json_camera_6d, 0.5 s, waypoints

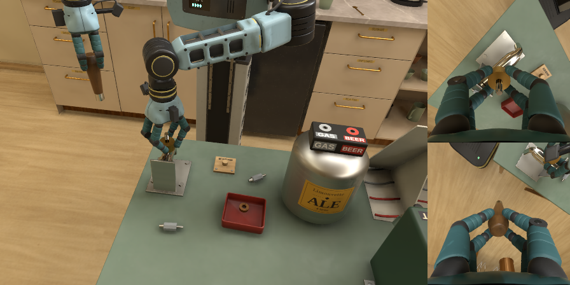R -289 -190 746, -4 76 65, 40 61 -68, 11, tips 19 -14 130, 19 13 130, -19 12 130, -19 -13 130. L -116 -1 780, -4 76 65, 77 -39 50, 19, tips 19 18 130, 19 -18 131, -19 -16 130, -19 17 131. Camera 1464, 4 -76 -65
{"right": {"position": [-0.289, -0.190, 0.746], "rotation": [0.914, -0.238, 0.330, 0.405, 0.608, -0.683], "gripper": 0.011, "thumb": [0.019, -0.014, 0.130], "index": [0.019, 0.013, 0.130], "middle": [-0.019, 0.012, 0.130], "ring": [-0.019, -0.013, 0.130]}, "left": {"position": [-0.116, -0.001, 0.780], "rotation": [-0.631, -0.525, 0.571, 0.775, -0.390, 0.498], "gripper": 0.019, "thumb": [0.019, 0.018, 0.130], "index": [0.019, -0.018, 0.131], "middle": [-0.019, -0.016, 0.130], "ring": [-0.019, 0.017, 0.131]}}

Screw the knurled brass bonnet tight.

{"right": {"position": [-0.289, -0.190, 0.746], "rotation": [0.914, -0.238, 0.329, 0.405, 0.608, -0.683], "gripper": 0.000, "thumb": [0.018, -0.005, 0.127], "index": [0.023, -0.001, 0.123], "middle": [-0.014, 0.000, 0.124], "ring": [-0.014, 0.000, 0.124]}, "left": {"position": [-0.116, -0.002, 0.780], "rotation": [-0.603, -0.538, 0.589, 0.797, -0.371, 0.476], "gripper": 0.031, "thumb": [0.018, 0.024, 0.130], "index": [0.019, -0.024, 0.131], "middle": [-0.019, -0.024, 0.130], "ring": [-0.019, 0.024, 0.131]}}
